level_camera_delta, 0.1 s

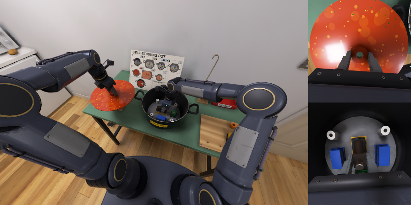R 67 563 422, -20 98 7, 32 0 95, 34. L -252 433 448, 10 98 14, 84 -1 -55, 43. Base. Camera 610, 0 77 64, 100 0 0

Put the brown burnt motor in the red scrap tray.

R500453500500501500488 L500499500500500500488 B500500500
